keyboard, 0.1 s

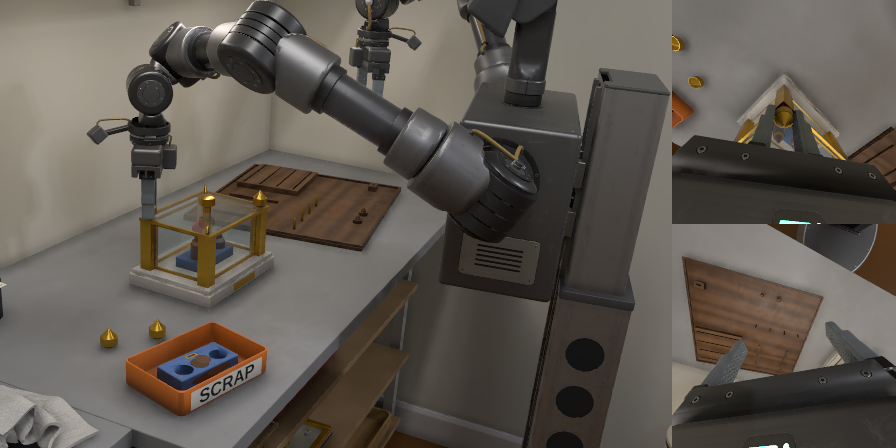R 95 341 1653, 0 100 0, 22 0 -97, 110. L -283 480 1293, 0 100 0, -12 0 99, 25. Base. Camera 1423, 3 35 94, 100 -8 0

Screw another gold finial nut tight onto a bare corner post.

L> e12 x6
